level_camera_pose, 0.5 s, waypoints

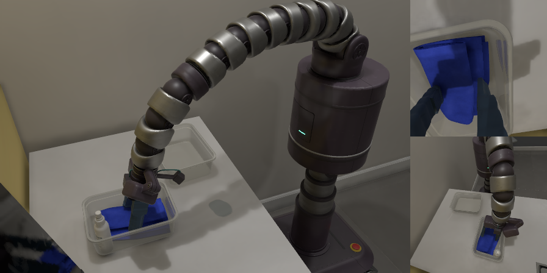R -205 796 723, -23 97 -8, 33 0 -95, 75. Camera 835, -1 57 82, 100 2 0
R449699431477597492533500405075

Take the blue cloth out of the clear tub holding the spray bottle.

R449701431476597492533500405075
